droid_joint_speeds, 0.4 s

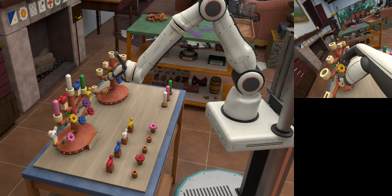R joints 12 27 115 109 -66 40, 627 -340 186, 64 -50 -58, -59 -80 3, 47, tips 21 32 176, 34 100 178, 9 100 178, -14 59 82, -31 58 75. Torso joints 531. Base. Camera 668 1028 879, -14 -84 -52, -99 15 3

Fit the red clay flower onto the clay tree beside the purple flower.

[-0.17, -0.43, 0.39, 0.13, 0.02, -0.25, 0.63, 0.000, 0.002, 0.000, 0.000, -0.001, 0.000, 0.000, 0.003, 0.000, 0.001, -0.005, 0.022, 0.001, 0.000, 0.010, 0.000, 0.000, 0.000, 0.000]
